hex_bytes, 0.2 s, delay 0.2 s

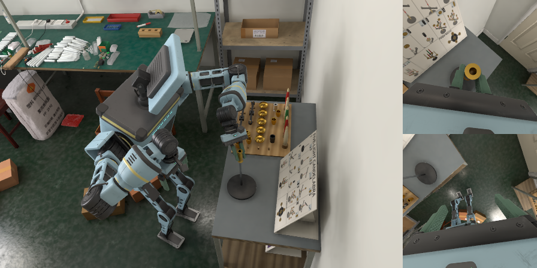R -226 1031 734, 0 100 0, -58 0 -82, 110. L 34 1186 925, 22 76 -61, -94 0 -34, 24. Base. Camera 1445, -9 73 67, 99 12 0

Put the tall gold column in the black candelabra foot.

8008008008008008000007DC80282A800800800DD4800800800
